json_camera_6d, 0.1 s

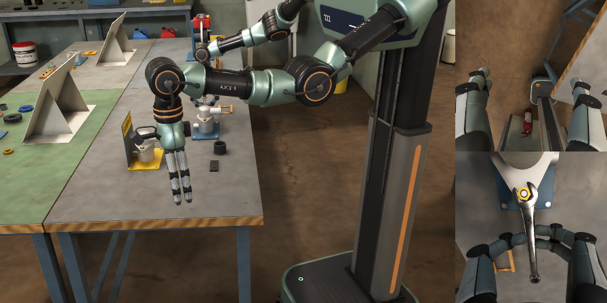R -99 -192 1843, 0 90 44, -100 1 -3, 8, tips 0 -13 129, 12 12 130, -12 12 130. L -115 62 946, 4 89 46, -30 -43 85, 126, tips 0 75 145, 12 -74 147, -12 -74 147. Base. Camera 745, -4 -89 -46
{"right": {"position": [-0.099, -0.192, 1.843], "rotation": [0.027, 0.440, -0.897, -1.000, 0.011, -0.025], "gripper": 0.008, "thumb": [0.000, -0.013, 0.129], "index": [0.012, 0.012, 0.130], "middle": [-0.012, 0.012, 0.130]}, "left": {"position": [-0.115, 0.062, 0.946], "rotation": [-0.954, 0.172, -0.244, -0.296, -0.429, 0.854], "gripper": 0.126, "thumb": [0.000, 0.075, 0.145], "index": [0.012, -0.074, 0.147], "middle": [-0.012, -0.074, 0.147]}, "base": [0.000, 0.000, 0.000]}

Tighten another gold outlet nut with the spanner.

{"right": {"position": [-0.088, -0.192, 1.842], "rotation": [-0.138, 0.436, -0.889, -0.990, -0.070, 0.119], "gripper": 0.000, "thumb": [0.000, -0.003, 0.123], "index": [0.012, 0.002, 0.125], "middle": [-0.012, 0.001, 0.124]}, "left": {"position": [-0.114, 0.062, 0.946], "rotation": [-0.954, 0.171, -0.244, -0.296, -0.430, 0.853], "gripper": 0.126, "thumb": [0.000, 0.075, 0.145], "index": [0.012, -0.074, 0.147], "middle": [-0.012, -0.074, 0.147]}, "base": [0.000, 0.000, 0.000]}
